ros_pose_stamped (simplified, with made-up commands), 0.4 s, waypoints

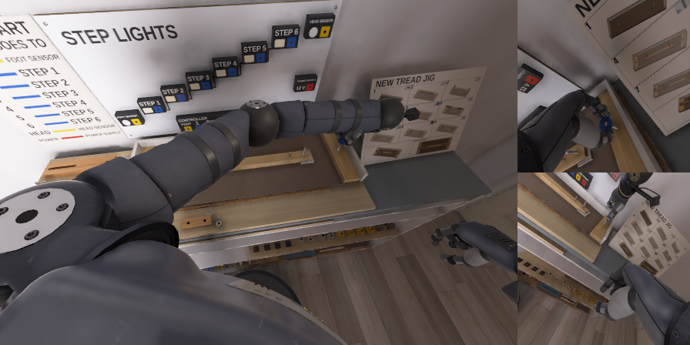R 397 -313 993, 0 0 -100, 84 55 0, 8, tips 15 30 125, 15 63 126, 6 43 74, -10 40 66, -21 39 59. L 667 -31 977, 0 0 -100, -82 -57 0, 23, tips 15 -27 124, 24 -65 125, 6 -67 125, -10 -42 56, -22 -42 51. Base. Head 26 56. Camera 114 31 1470, 50 25 -83, 44 -90 0
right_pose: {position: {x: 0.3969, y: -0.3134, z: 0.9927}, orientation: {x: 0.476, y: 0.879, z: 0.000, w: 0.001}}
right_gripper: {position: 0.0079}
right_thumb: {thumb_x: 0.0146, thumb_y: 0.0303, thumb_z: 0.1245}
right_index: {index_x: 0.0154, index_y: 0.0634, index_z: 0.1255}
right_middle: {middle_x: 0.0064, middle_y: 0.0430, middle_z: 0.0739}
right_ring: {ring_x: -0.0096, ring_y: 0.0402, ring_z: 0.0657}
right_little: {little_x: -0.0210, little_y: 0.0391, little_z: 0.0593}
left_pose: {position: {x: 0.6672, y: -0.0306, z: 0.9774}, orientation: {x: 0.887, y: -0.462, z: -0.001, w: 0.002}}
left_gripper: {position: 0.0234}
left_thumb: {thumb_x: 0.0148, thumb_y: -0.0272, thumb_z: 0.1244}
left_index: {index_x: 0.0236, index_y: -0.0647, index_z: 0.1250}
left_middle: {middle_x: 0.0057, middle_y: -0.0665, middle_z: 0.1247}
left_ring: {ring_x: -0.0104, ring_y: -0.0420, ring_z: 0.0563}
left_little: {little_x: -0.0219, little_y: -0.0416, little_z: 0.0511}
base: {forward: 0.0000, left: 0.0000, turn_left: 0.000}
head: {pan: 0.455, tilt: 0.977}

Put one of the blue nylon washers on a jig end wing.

right_pose: {position: {x: 0.3967, y: -0.3137, z: 0.9925}, orientation: {x: 0.477, y: 0.879, z: 0.000, w: 0.001}}
right_gripper: {position: 0.0082}
right_thumb: {thumb_x: 0.0146, thumb_y: 0.0304, thumb_z: 0.1245}
right_index: {index_x: 0.0152, index_y: 0.0638, index_z: 0.1255}
right_middle: {middle_x: 0.0063, middle_y: 0.0431, middle_z: 0.0738}
right_ring: {ring_x: -0.0096, ring_y: 0.0402, ring_z: 0.0652}
right_little: {little_x: -0.0212, little_y: 0.0396, little_z: 0.0589}
left_pose: {position: {x: 0.6674, y: -0.0313, z: 0.9744}, orientation: {x: 0.886, y: -0.463, z: 0.001, w: 0.003}}
left_gripper: {position: 0.0084}
left_thumb: {thumb_x: 0.0157, thumb_y: -0.0386, thumb_z: 0.1217}
left_index: {index_x: 0.0230, index_y: -0.0601, index_z: 0.1238}
left_middle: {middle_x: 0.0056, middle_y: -0.0616, middle_z: 0.1231}
left_ring: {ring_x: -0.0101, ring_y: -0.0418, ring_z: 0.0563}
left_little: {little_x: -0.0212, little_y: -0.0408, little_z: 0.0519}
head: {pan: 0.452, tilt: 0.978}
